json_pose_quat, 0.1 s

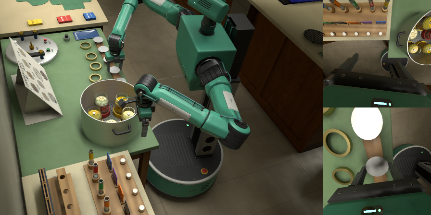R 470 -283 36, 0 0 -100, -98 -19 0, 67. L 455 444 344, 0 0 -100, -1 -100 0, 110. Base. Camera 698 1337 1392, -24 -66 -71, -97 22 12
{"right": {"position": [0.470, -0.283, 0.036], "rotation": [0.001, -0.771, 0.636, 0.001], "gripper": 0.067}, "left": {"position": [0.455, 0.444, 0.344], "rotation": [0.001, -1.000, 0.005, 0.000], "gripper": 0.110}, "base": [0.000, 0.000, 0.000]}

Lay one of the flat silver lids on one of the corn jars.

{"right": {"position": [0.470, -0.279, 0.047], "rotation": [0.001, -0.766, 0.643, 0.001], "gripper": 0.063}}
